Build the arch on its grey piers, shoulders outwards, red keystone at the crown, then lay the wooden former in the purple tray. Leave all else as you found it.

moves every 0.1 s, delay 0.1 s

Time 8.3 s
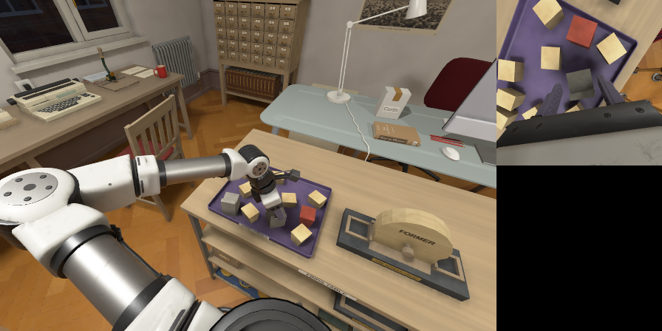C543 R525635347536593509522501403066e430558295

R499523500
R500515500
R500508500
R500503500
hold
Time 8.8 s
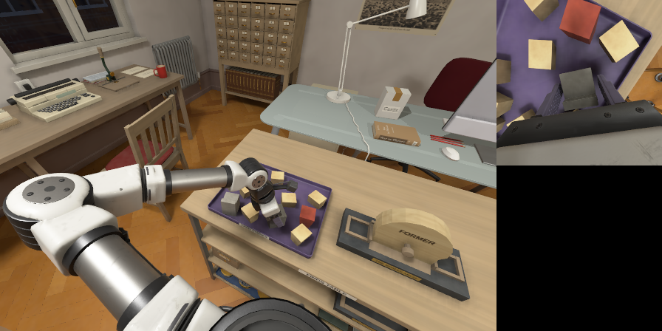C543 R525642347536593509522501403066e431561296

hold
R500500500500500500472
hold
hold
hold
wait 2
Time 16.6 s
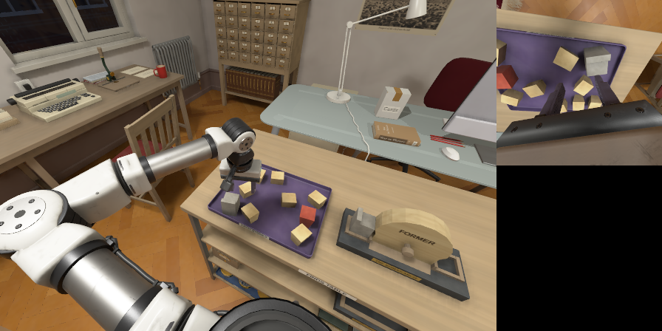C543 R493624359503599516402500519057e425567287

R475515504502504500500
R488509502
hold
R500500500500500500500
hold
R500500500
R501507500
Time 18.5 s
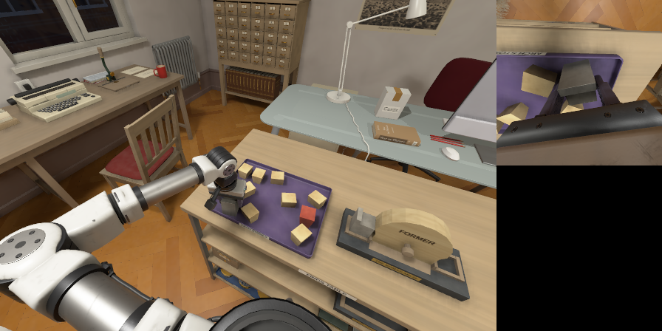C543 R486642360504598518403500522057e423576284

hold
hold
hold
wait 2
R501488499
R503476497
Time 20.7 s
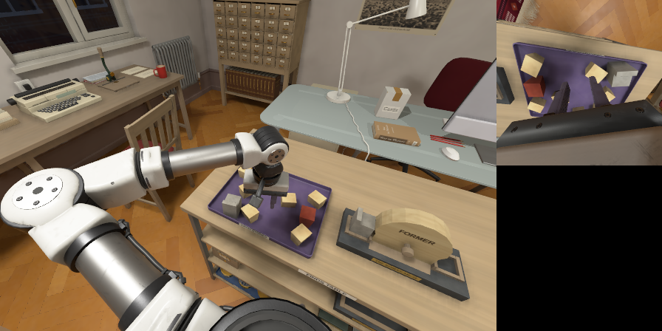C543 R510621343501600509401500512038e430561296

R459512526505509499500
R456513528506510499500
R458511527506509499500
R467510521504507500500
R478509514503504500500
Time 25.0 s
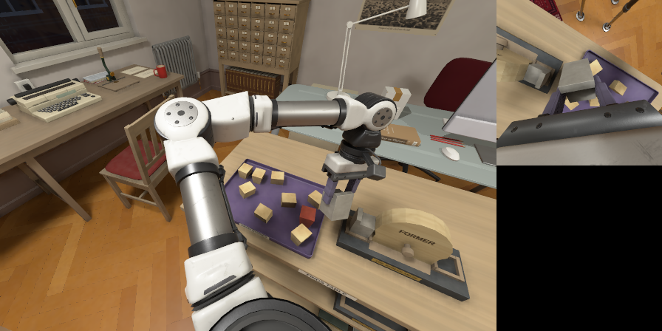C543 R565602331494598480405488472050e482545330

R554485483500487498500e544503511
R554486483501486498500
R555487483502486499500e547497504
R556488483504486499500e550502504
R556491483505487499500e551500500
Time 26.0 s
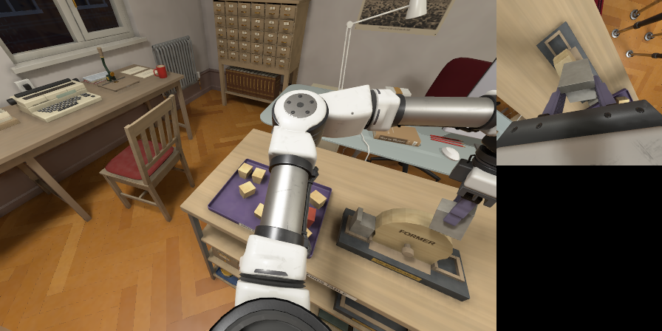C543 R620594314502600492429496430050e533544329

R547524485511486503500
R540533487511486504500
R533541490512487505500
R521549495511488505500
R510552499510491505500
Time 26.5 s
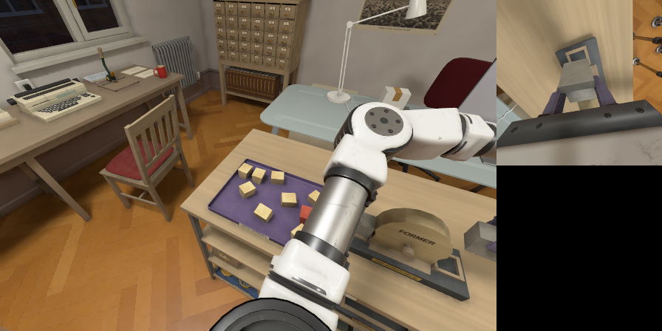C543 R640608307496600508446505416050e554547320

R499548503506494504500
R494537505503497502500
R493523505
R495512503
R498504500
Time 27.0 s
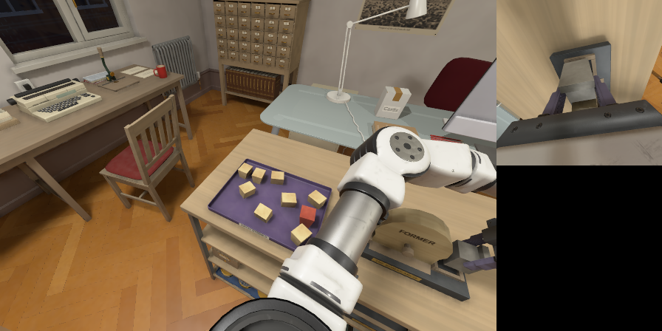C543 R641629307489598517454510412050e561556318

hold
R500499500
hold
hold
R497495500501500500500
R494492500
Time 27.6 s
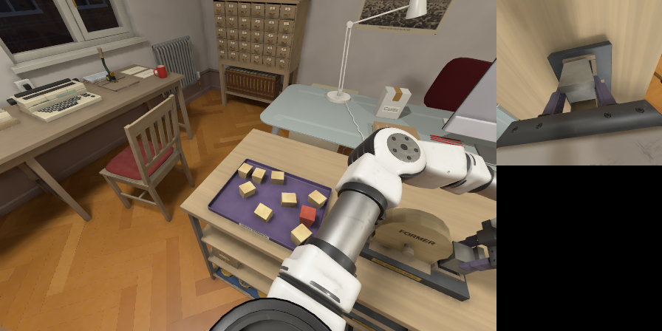C543 R640630308489598517454510412050e560556318

R495494501
R497501501
R498505501
R497505501
R498505501
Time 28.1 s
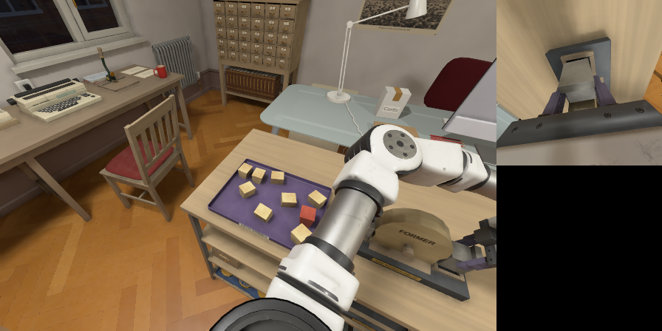C543 R639630308489598518454511412050e559555319

R499505500
R499504499
R498502498499500501500
R499502499496500502500
R500503501494500503500
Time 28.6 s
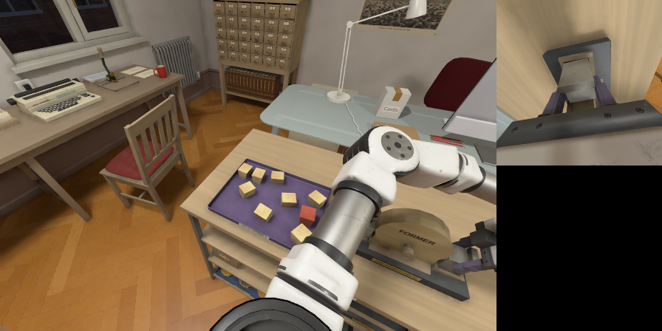C543 R638632308489598516454509412050e559557320

R501505502494500504500
R501506502495500503513
R501504501
hold
hold
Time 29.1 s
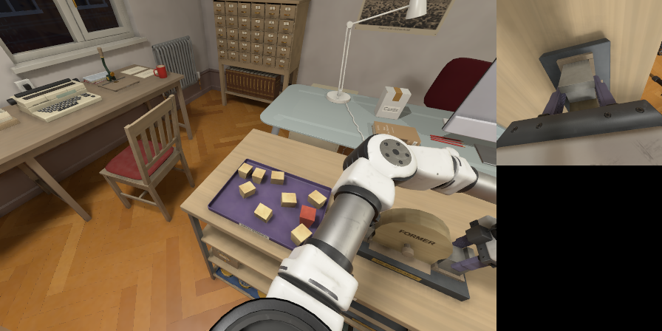C543 R639634309485598509453501412050e560560319

R500501500500500500500
hold
R500500500
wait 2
R501491500
R501481500
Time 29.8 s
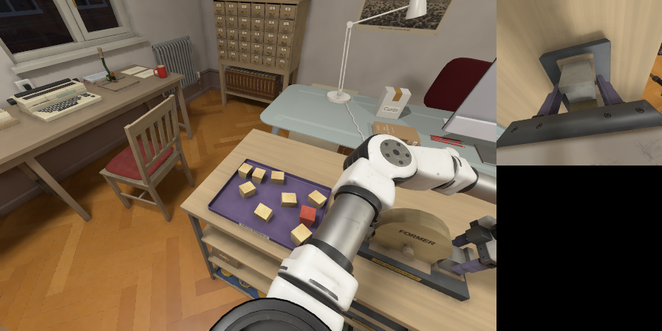C543 R639635309485598509453501412063e561560319

R500465500
R496454502
R487449507
R476452512500500499500
R466461517498502497500
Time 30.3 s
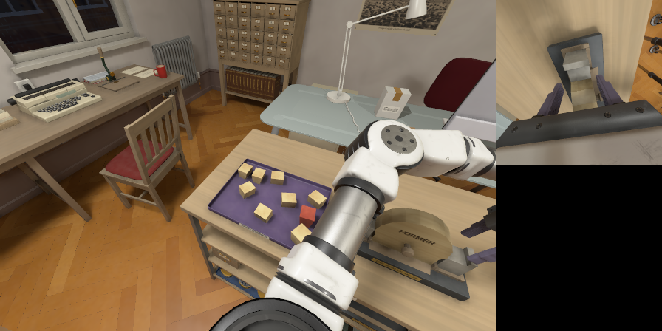C543 R636615310485598509453501412063e554548321

R459469521496504495500e446487524
R454478523495505493500e439500528
R452484524494506492500e433505526
R451490525494506491500e431507521
R450494525494506491500
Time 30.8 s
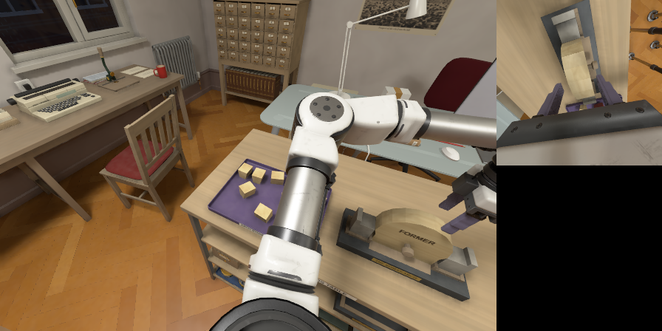C543 R614601321497600503446501416063e523546332

R450500525493506491500
R450505525493506492500
R451510524493506492500
R451512524493506492500e438522497
R452515524492506492500e441524493
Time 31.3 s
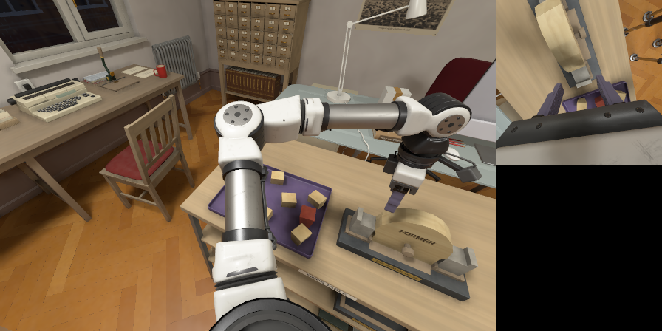C543 R589603334513599491438501422063e489556335

R452517523492506492500
R453520522492506493500
R453520523493506493500
R453521523493506493500
R453521522492506493500
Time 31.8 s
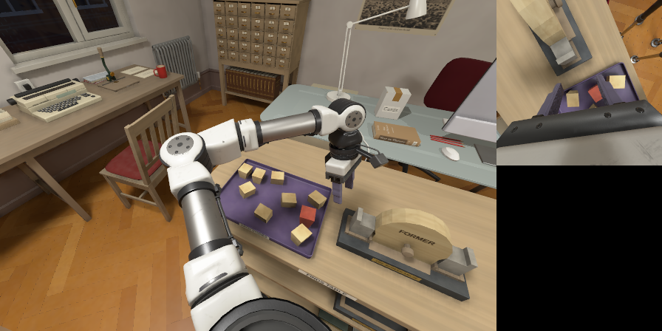C543 R565612346525594477430500429063e464572329

R453521522492506493500
R453521522492506493500
R452520522491506493500
R452518523491506494500
R451517523491506494500
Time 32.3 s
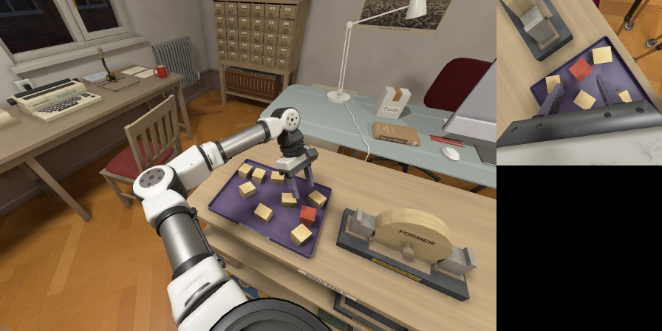C543 R543622356532587462424500436063e454584323

R451516523492506494500
R450516523491506494500e498496499
R450515523491506495500e502479504
R450513524493505496500e506473507
R453512523495504496500e510483508
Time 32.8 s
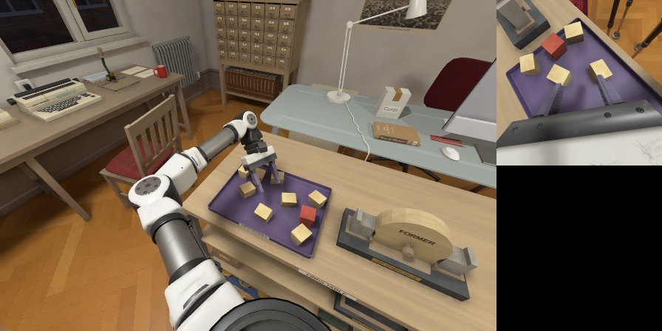C543 R515630368537574443417499445063e453583322

R463512519e510495508
R475511513e508496506
R488507506500501501500
hold
hold
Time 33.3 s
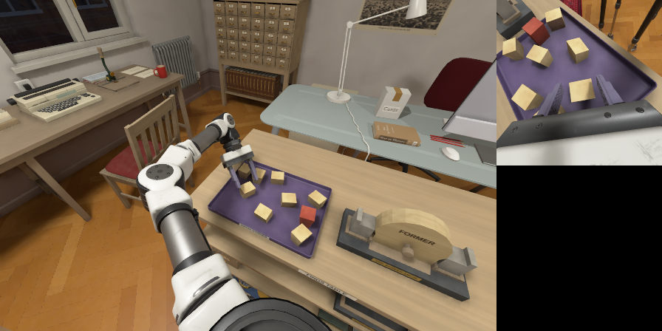C543 R501635375537571440415500447063e456581324

hold
R500500500
R500506500
R501516500500500499500
R502525500
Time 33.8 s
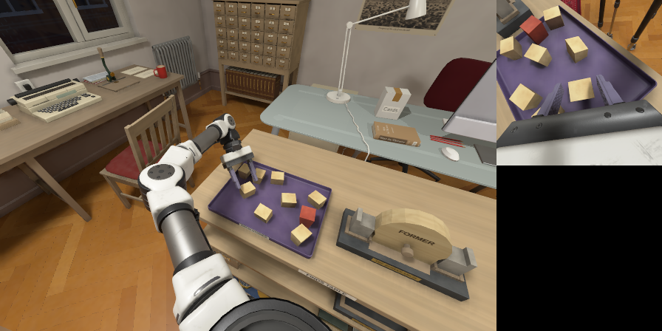C543 R501637375537571440415499447063e456581324

R502527500
R501523500
R500516500
R500509500
hold
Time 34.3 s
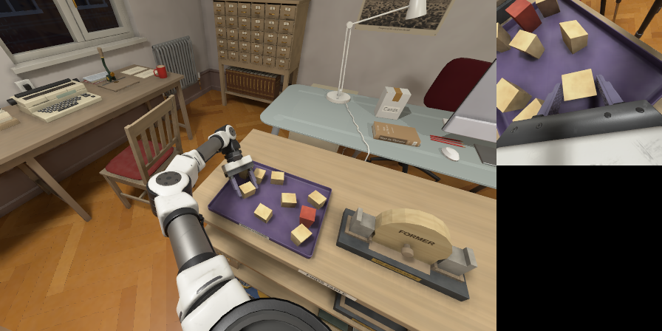C543 R502648375538570440415500447063e458588325

hold
R500500500500500500475
hold
hold
hold
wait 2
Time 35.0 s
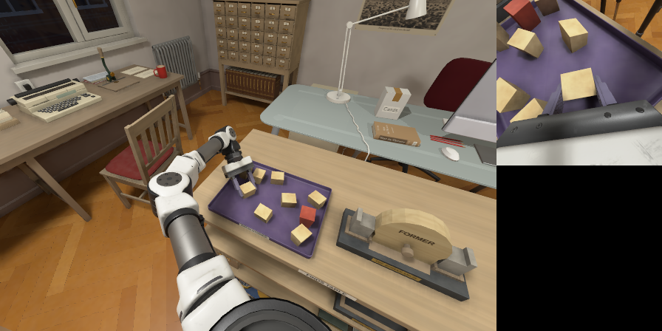C543 R502648375538570440415500447050e458588325

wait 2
R501488499
R505477498
R517468492501501502500
R531468485502503504500
R541471480504505508500e499473501
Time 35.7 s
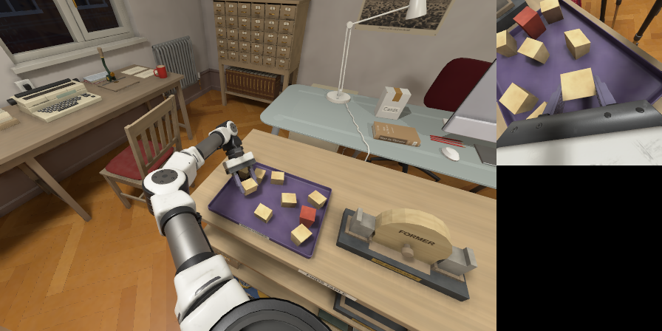C543 R505641374537571440415500448050e457584324

R545476479505506511500
R546480478506506512500
R547482478507505512500
R547483478508504512500e520472509
R547483477508503512500e526468510
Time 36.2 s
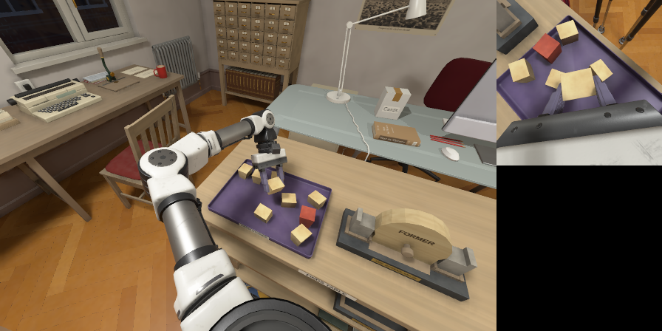C543 R529628362515583446411487456050e462568328

R547482478508501512500e529471510
R547481478509500512500e532472509
R547481478510499511500e534473508
R546481478510498510500e538472507
R547480479510497510500e541473505
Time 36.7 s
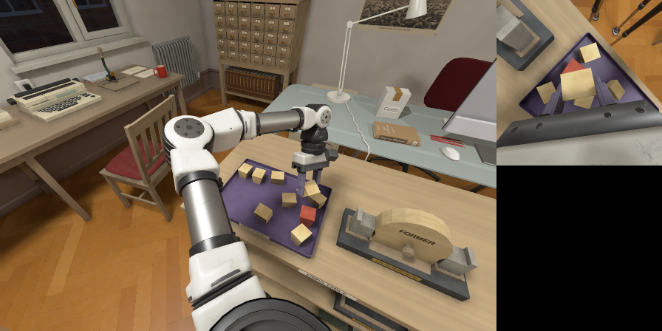C543 R553619351496592460415476453050e479553332

R547480479510496510500
R547481478511496509500e544487505
R547480478511495508500e545489503
R547480478512494508500e549487500
R548480478512493508500e552491498
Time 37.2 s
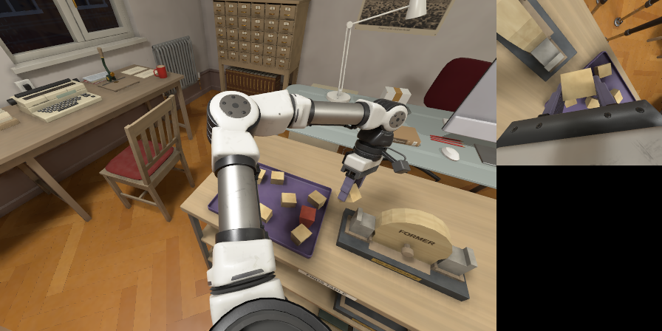C543 R577609340483596477423472442050e502544333

R548482477513493508500e554493495
R548484477513493507500
R548484477514493507500
R549486477515493507500
R549491476515493507500
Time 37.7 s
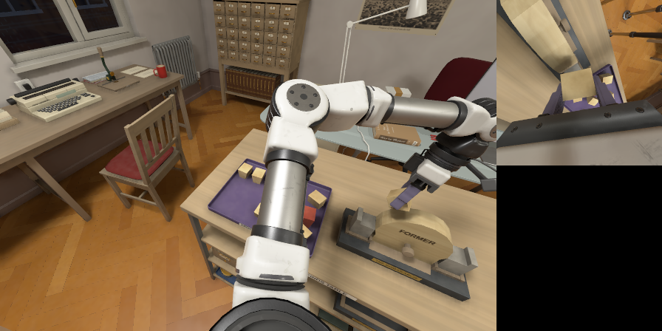C543 R599601329472596494434476429050e525540329

R549496476515492507500
R548503476516492507500
R547510476516493508500e565511462
R544520477516494508500e563516458
R540528479515495507500e558524458
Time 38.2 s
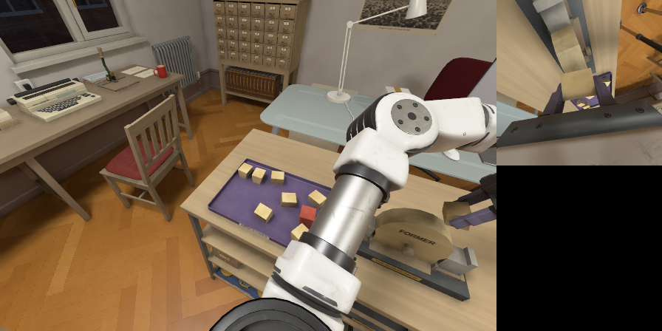C543 R623601317459590514447489416050e558541314

R531537483512496506500e544530466
R520540488508497504500
R508534496
R501523500
R498510502
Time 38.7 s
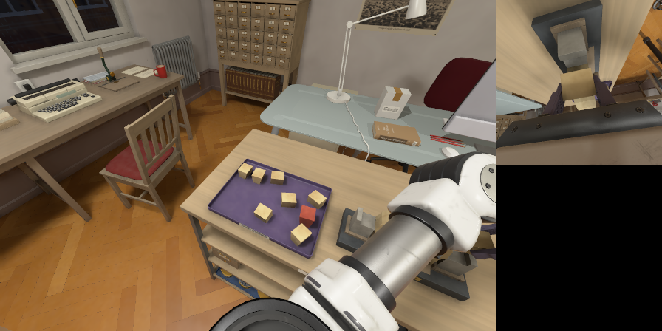C543 R637618309449582527453500412050e578554299

hold
hold
R500500500
hold
R499502500
R497504501
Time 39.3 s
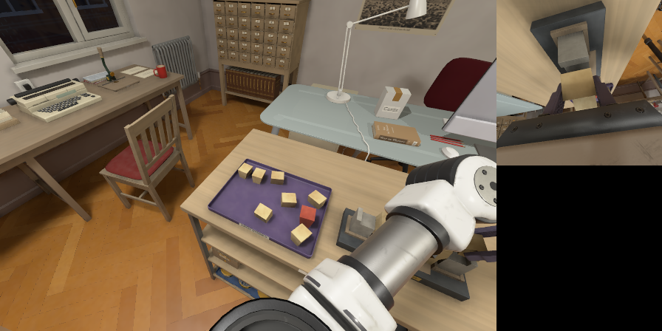C543 R636621310450582527453500412050e577555300

R496507502
R497508502
R499509500
R500510500
R500510499
